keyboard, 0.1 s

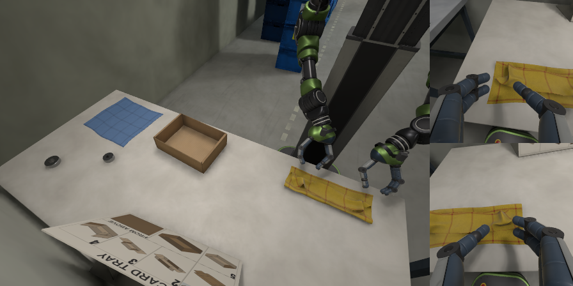R 351 616 430, -34 66 -67, -89 1 45, 39, tips 0 -29 145, 12 27 147, -12 27 147. L 541 617 328, -30 66 -69, -90 4 43, 39, tips 0 29 145, 12 -28 147, -12 -27 147. Base. Camera 693, -1 76 66, 100 2 0

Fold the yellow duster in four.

R> a2 f1 s4 i3 l1 x1 L> a3 r1 s4 i3 l1 x1
